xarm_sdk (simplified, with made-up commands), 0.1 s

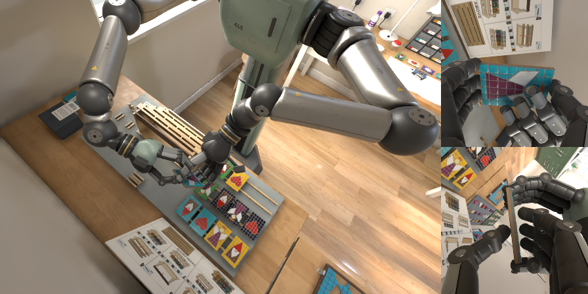R 615 119 1173, -31 86 -41, -77 3 64, 11, tips 0 -14 144, 23 13 146, 0 14 146, -23 14 146. L 608 145 1170, 79 -13 -60, 57 -24 79, 83, tips 0 52 145, 23 -48 147, 0 -48 147, -23 -49 146. Base. Camera 776 296 1742, -45 -23 -86, -60 79 11
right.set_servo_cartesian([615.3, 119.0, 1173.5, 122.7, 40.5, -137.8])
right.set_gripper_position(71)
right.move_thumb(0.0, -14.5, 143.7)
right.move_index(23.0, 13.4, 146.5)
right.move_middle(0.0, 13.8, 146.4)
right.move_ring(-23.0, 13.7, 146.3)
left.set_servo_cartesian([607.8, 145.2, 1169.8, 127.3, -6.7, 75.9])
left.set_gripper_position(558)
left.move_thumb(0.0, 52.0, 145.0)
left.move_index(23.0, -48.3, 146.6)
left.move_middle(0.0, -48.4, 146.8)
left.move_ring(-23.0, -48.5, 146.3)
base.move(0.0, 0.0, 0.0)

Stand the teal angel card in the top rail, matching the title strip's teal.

right.set_servo_cartesian([615.1, 119.0, 1172.5, 122.7, 40.6, -137.9])
right.set_gripper_position(29)
right.move_thumb(0.0, -12.6, 144.6)
right.move_index(23.0, 9.8, 146.2)
right.move_middle(0.0, 9.1, 146.8)
right.move_ring(-23.0, 9.5, 146.7)
left.set_servo_cartesian([607.7, 144.8, 1170.0, 127.3, -6.7, 75.9])
left.set_gripper_position(457)
left.move_thumb(0.0, 20.8, 141.0)
left.move_index(23.0, -30.1, 145.6)
left.move_middle(0.0, -30.2, 145.8)
left.move_ring(-23.0, -31.9, 145.3)
base.move(0.1, 0.0, 0.0)
